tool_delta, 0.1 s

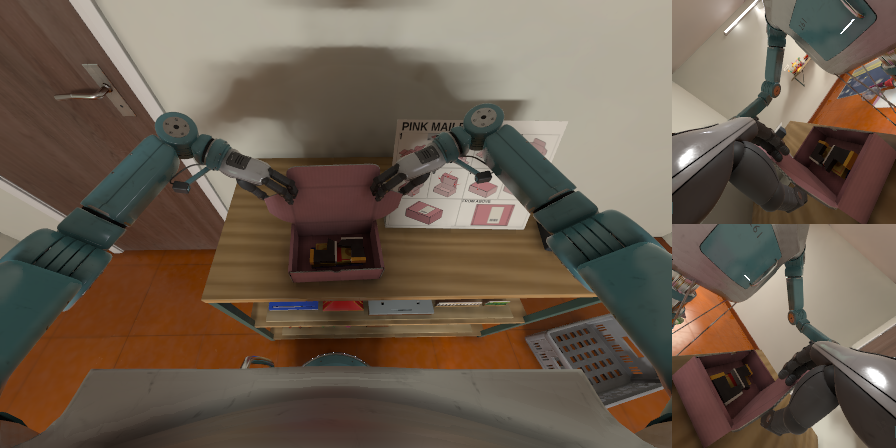R 125 414 362, -42 91 -2, -85 -40 -35, 50, tips 15 14 125, 21 79 125, 4 80 126. L -133 414 350, 42 91 2, -87 40 28, 50, tips 15 -14 124, 21 -79 125, 4 -79 125. Base. Head 0 56. Camera 1357, 0 83 56, 100 0 0

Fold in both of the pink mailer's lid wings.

R505503501502488514499t501500500i500500500m500500499 L505497501497488486499t501500500i500499500m500500500 B500500500 E500500
